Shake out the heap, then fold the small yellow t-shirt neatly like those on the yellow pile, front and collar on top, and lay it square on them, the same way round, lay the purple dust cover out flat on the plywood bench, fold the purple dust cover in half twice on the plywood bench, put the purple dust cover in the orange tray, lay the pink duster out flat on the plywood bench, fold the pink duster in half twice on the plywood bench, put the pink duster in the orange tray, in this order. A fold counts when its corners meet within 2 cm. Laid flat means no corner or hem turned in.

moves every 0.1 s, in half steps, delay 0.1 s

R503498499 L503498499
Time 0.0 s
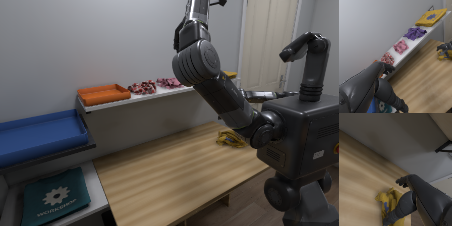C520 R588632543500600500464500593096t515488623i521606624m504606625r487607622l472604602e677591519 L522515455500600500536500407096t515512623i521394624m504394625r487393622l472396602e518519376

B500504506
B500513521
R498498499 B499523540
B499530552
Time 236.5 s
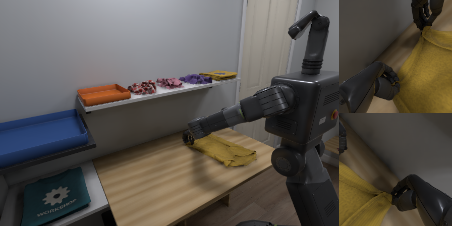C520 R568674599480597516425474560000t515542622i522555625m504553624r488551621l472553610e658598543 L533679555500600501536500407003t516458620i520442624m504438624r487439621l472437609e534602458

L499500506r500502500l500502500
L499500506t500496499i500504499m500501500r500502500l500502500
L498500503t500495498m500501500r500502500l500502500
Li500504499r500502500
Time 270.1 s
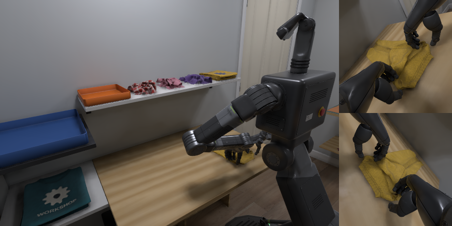C520 R628679517500600500414500552033t515523624i521571625m504571625r488571622l472573609e719611538 L594678496500600501515501401032t515477624i521430625m504429625r487428622l472426609e524614443

L499502497
R500504500m501500501
Ri500500501 Li500498500
Rt500501500i500501501m500502501r500496500l500497500 L499504502t500499500i500501500r500504500l500504500
R499504502t501506499i500499500m500500501r500495500l500495500 L498504503t500494499i500503499m500501499r500507500l500507500
R496504502t500502500i500498500m500499501r500498500l500498500 L498504503t500498500i500502500m500502500r500502500l500502500
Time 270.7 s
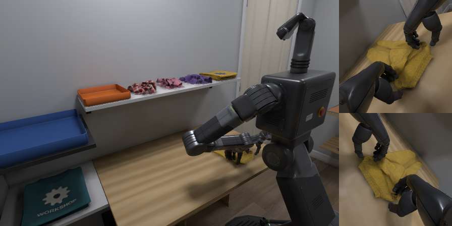C520 R628679518499600500414499552032t515523624i521570625m504570625r488571622l472573609e719611538 L594678496500600501515501401033t515477624i521430625m504429625r487429622l472427609e524614443

R495502504t500503500i500496500m500496501r500498500l500498500 L497502505i500500501m500500501r500503500l501503500
R495502504t500503500i500496500r500497500l500497500 L499502506t501495499i500503500m500501500
R495504504t500504500i500496500m500496500r500496500l500496500 L499502506t501487497i500506499m500503500r500503500l500503500
R493504503t500504500i500495500m500496500r500495500l500495500 L498504508t501483496i500508498m500504500r500503500l500503500
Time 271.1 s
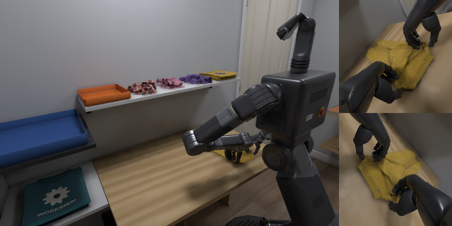C520 R627679518499600500414499552024t515527624i521566625m504566625r488566622l472569609e718611538 L594678497500600500515500401027t515474624i521433625m504432625r487434622l473432609e524614444

R495502504t500504500m500496500 Lm500503500
R495502504t500504500i500496500m500497501r500495500l500494500 L497502505t501492498i500506499m500503500r500503500l500503500
R495504504t500504500i500495500m500497501r500495500l500494500 L499502506t501494499i499506499m500502500r500503500l500503500
R492504505t500504500m500497501r500495500l500494500 L498502508m500502500r500503500l500503500
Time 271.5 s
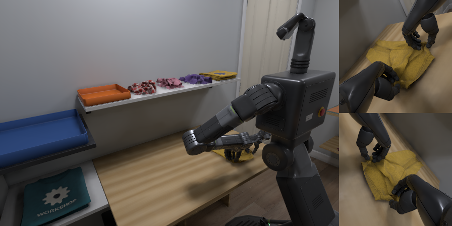C520 R626679519500600500414500552014t515532624i521561625m504561624r488561622l472563609e717611539 L593678498500600500516500401007t516460621i521439624m504437624r487437622l473435609e524614444

R492502505t500504500i500496500m500496501r500495500l500494500 L498502508t500495498i500505498m500502500r500503500l500503500
R495502504t500505500i500496500m500497501r500495500l500494500 Lt500494498i500505499m500502500r500503500l500503500
Rt499506500i500496501m500496501r500495500l500494500 L497502505
R499504502t499506499i500496500m500496500r500495500l501494500 L498502503
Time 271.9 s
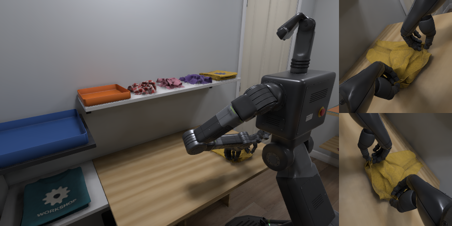C520 R624679519500600500414500552006t516535625i521555625m504555625r488555622l472555610e716612539 L593679499500600500515500401002t516458621i521442624m504440623r487441622l472439609e525614445

Rt499508499i500494499m500495500r500495500 Lt501493498i500505499m500501501r500502500l500501500
Rt500504499i500493498m500495500r500495500 Ll500502500
Rm500495500 Li500506498m500502500r500502500
Rt500510497i500496499m500498499 Lt500492497l500502500
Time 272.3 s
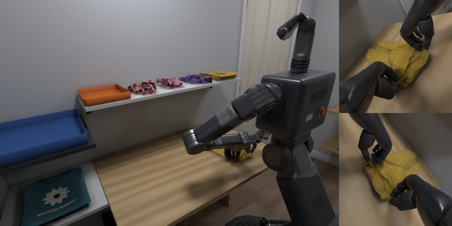C520 R624678520500600500414500552003t515535626i521552626m504552626r487549622l473549610e716612539 L593679500500600500515500401002t516459622i521443624m504441624r487443622l472441609e525614445

Rt501518495i499493498m500498498 Li499506498m500502500r500501500
Rt501524492i499490496m500496497
Rt501524492
Rm501495498 Lt501491497i500507498r500501500
hold
Rt501523492 Lm500502500l500501500
Ri498488495 Lt501490497r500501500
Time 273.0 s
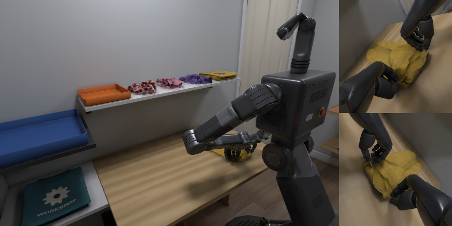C520 R624679519500600500414500552000t516536626i522552626m504551625r488547622l473549610e716612539 L593678500500600500515500401001t516459622i521443625m504442624r487445622l472443609e525614445

R501494503499500497500 L497494501m500503500
R501482503 L497482501496500500500i499508497r500501500l500501500
R499468506498500496500 L495468504494500499500t501490496r500501500l500501500
R496456507497500493500i500487495 L495456509494500499500t501489496m501503499r500501500
R495452509497500493500 L493454507494500499500r500501500l500501500
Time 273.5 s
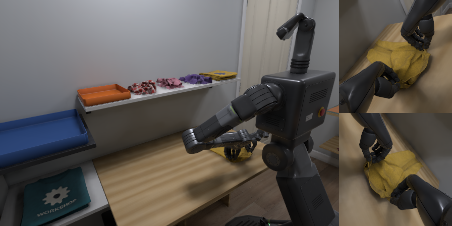C520 R625675520501600499414502552000t515537626i520553626m504552626r488547622l473549610e716611540 L593675500501600498515498401000t516458622i521443625m504443625r487446622l472444609e524613446

R493452507497498493500 L492454509496500500500i500509497e489476522
R491452511 L491456511496500500500
R489452514498500496500 L489456514496500500500m500503499
R489454519498500496500 L486456515496500500500r500501500l500501500
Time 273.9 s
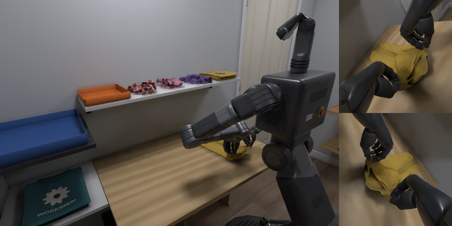C520 R623666522505600497414506551000t515537626i521553626m504552626r488547622l473549610e714608544 L591666502501600495516495401000t516458622i521443625m505444625r487447622l472445609e521608449

R486456519498500496500e482478526 L484460514496500500500
R487466518 L487468513i499510497
R489474514499500497500 L489476510497500501500
R493486507 L494488506
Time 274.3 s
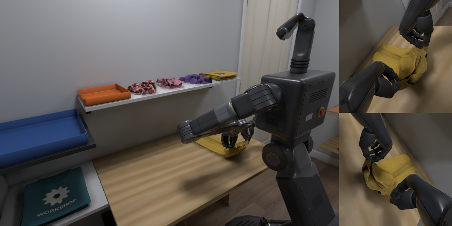C520 R621657526507600496414508551000t515537626i521553626m504552626r488547622l473549610e711604549 L589658505501600492516492402000t516458623i521443625m504444625r487448622l472446609e519604452

L497494501t501488496m500503499
hold
R501500498 Lr500501500l500501500
Lt501487495i499511496m500504498
hold
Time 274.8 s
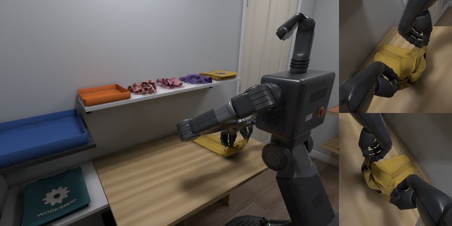C520 R620656527508600496414509551000t515537626i521553626m504552626r488547622l473549610e709603549 L588657505501600491515491402000t516458623i521443626m504444625r487449622l472447609e519603452

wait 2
R491482511499500502500 L491484511
R483464525501500503500 L480468521503500499500
R471448541502502504500 L466452536
R462444552502502504500 L460446543504500500500e478454505
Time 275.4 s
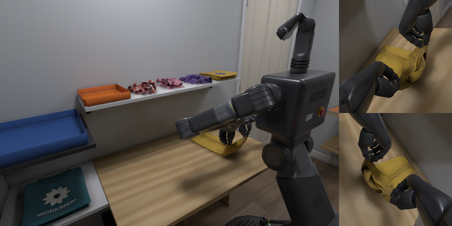C520 R618651530507600496414508551000t515537626i521553626m504552626r488547622l473549610e709602551 L585653508501600492516492402000t516458623i521443626m504444625r487449622l472447609e517601453

R455444559501500505500 L456448553506498501500e475452506
R454452561503500507500 L453458554506498501500
R452460564507500507500 L452464560508500502500
R450466566509500508500 L449468560510500504500
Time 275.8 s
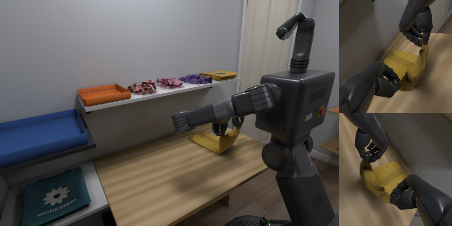C520 R609641542503600498415504552000t515537626i521553626m504552626r488547622l473549610e704597555 L576643519500600496516496401000t516458623i521443626m504444625r487449622l472447609e513592453

R448470569509500508500e472484516 L448474562511500505500
R446476570509500508500e469484516 L447480564513500506500
R445486572509500508500 L449488565513500506500
R446496570509500508500 L449496565511500505500
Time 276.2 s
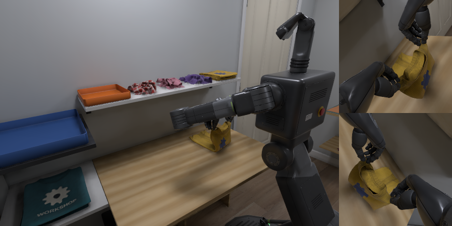C520 R598636557498600504414496552000t515538626i521553626m504552626r488547622l473549610e698593559 L565639533497600504516504401000t516458623i521443626m504444625r487449622l472447609e511587453

R447506571509500508500 L452504564510498504500e501494510
R446516570507500507500 L452514564510498504500e505498515
R447524568509500505500 L451522561509498505500e508504517
R448530567509500505500 L451528561509498505500e512512519
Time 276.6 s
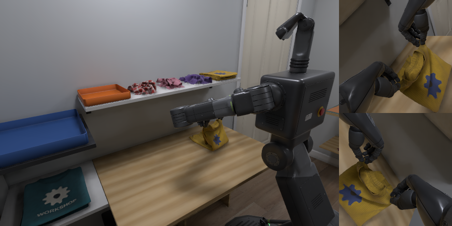C520 R586638572494599509415490551000t515538626i521553626m504552626r488547622l473549610e690594560 L555641547495599510517510402000t516458623i521443626m504444625r487449622l472447609e512586456

R452536564509500505500 L455534559509498505500e514516520
R455542559509500505500 L457540556508498502500
R457550556507500504500 L458548554508498502500
R458560554507500504500 L459554552507498504500
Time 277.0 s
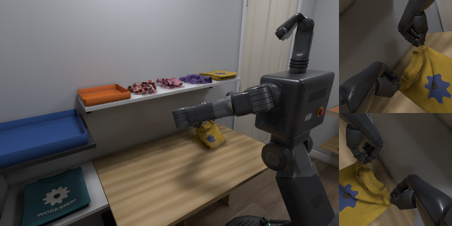C520 R576646586491599514415485550000t515538625i521553626m504552626r488547622l473549610e681597560 L545648559492599514518516403000t516458623i521443626m504444625r487449622l472447609e514589460

R463566550 L463560545505498503500
R466570545505500503500 L467564543505498503500
R469574540 L469568540
R472574534e435514479 L474568535e536524536
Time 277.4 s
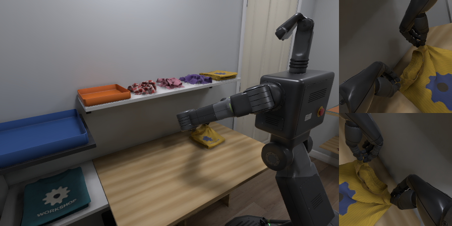C520 R568660596489598517415482550000t515538625i521553626m504552626r488547622l473549610e670601557 L537661570490598517518519404000t516458623i521443626m504444625r487449622l472447609e520595465

R479562527e441508481 L480558525
R487544518e457506483 L488540516
R496524507502502501500 L496520507
R500508500
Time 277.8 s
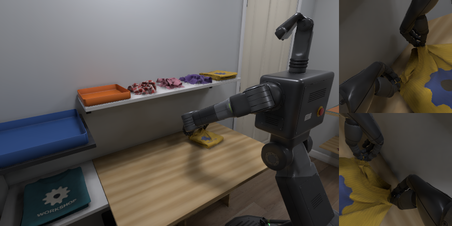C520 R563672602489598517415482550000t515538625i521553626m504552626r488547622l473549610e659603553 L533672575490598518518519404000t516458623i521443626m504444625r487449622l472447609e526599471

L501498498
hold
hold
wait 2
R502498497 L504498498
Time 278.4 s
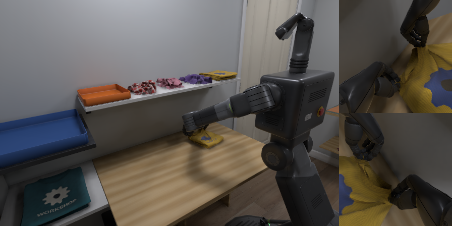C520 R563672602489598518416482550000t515538625i521553626m504552626r488547622l473549610e658604553 L533672575489598518519520404000t516458623i521443626m504444625r487449622l472447609e527599471

R503498495
hold
hold
hold
R501502503i499487495 L500502500t501488495
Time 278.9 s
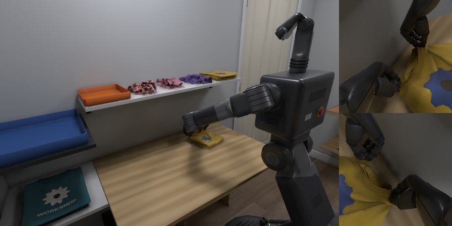C520 R564672601489598518416482550000t515538625i521553626m504552626r488547622l473549610e658604553 L533672575489598518519520404000t516458623i521443626m504444625r487449622l472447609e527599471

R500506504t501515494i499492497m500498498r500504500l499503500 L498506503t500493497i499507497m500501499r500497500l500497500
R499506506t500503498i500502499m500505499r500507499l499509500 L497508505t499503500i500500499m500497500r500492500l499493500
R497504505t500503499i500500499m500501499r500507500l499505500 L494506506t499507502i500499500m500497501r500492500l500492500
R496502507t500496500i500507500m500506500r500510500l500508500 L494502506t499514502i500492500m500491501r500489500l500490500
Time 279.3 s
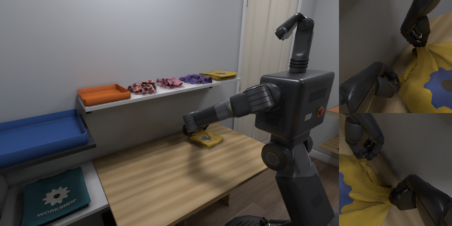C520 R563674603489598518416482550002t515538625i521555626m504555625r488551621l472554610e657604552 L532674576490598518519520404001t516459623i521443625m504443625r487444622l472443609e528600472

R498500508t500489500i500511499m500512500r500512500l500510500 L494500506t499515501i500489500m500490500r500491500l500491500
R496498510t499485499i500515498m500514500r500509500 L493498507t500510500i500492500m500492500r500492500l500492500
R496498510i500509499m500508500r500509500l500507500 L492498509l501495500
R496498510t500496499i500503500l500506500 L491496511
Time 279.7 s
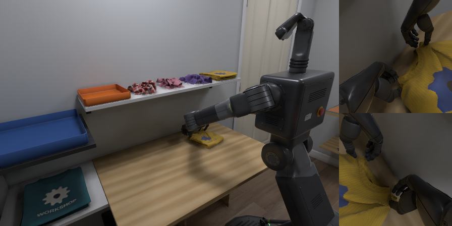C520 R562674605489598517416482550025t515527624i521567625m504567625r488563621l472565610e654603551 L531674578489598518519520404025t515473624i521433625m504433625r487434622l472432609e529600474

R498498508 L490496508
R498498503t500502500i500498500 L494496506
Rt500501501i500499500
hold
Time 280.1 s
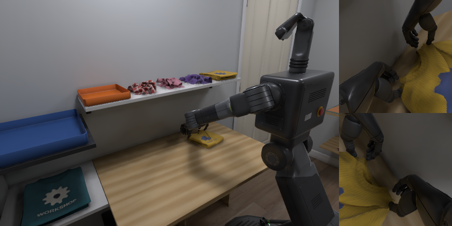C520 R561674606489598517416482550027t515526624i521568625m504568625r488568621l472569610e651602551 L529674580490598518518520404026t515474624i521433625m504433625r487432622l473431609e530599476

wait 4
R504496498
hold
hold
hold
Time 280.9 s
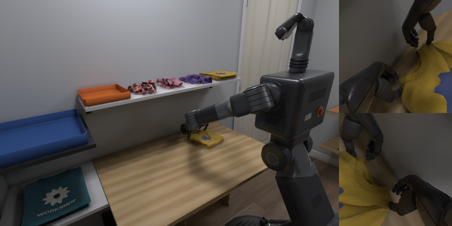C520 R561674607489598518416482550027t515526625i521568625m504568625r488568621l472569610e651602551 L529674580489598518519520404026t515474624i521433625m504433625r487432622l473431609e531599476

R508472495501492498500t500497500i500503500m500503500r500503500l500503500 L499472495499506502500t500503500i500497500m500497500r500497500l500497500
R516448493502484497500 L497448489499514502500
R523440493505476496500t500492500i500508500m500508500r500508500l500509500 L493440484498522503500t500508500i500492500m500492500r500492500l500492500
R528454489505470496500t500490500i500510500m500510500r500510500l500510500 L493454477497528505500t500510500i500490500m500490500r500490500l500490500
